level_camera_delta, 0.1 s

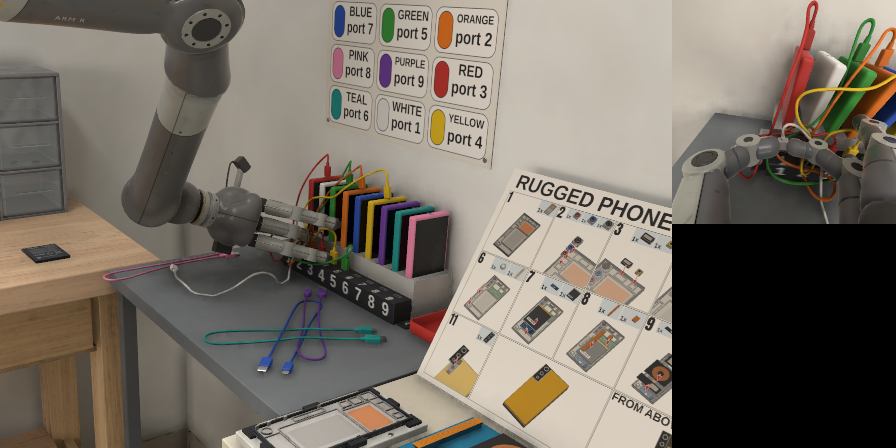R -57 410 1302, 79 35 50, 57 -15 -81, 7, tips 0 -17 159, 30 97 175, 0 13 160, -30 96 175. Base. Camera 473, 1 29 96, 100 -4 0

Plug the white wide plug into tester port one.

R503511500500499502493t500517489i500497501m500474483r500499501 B500500500
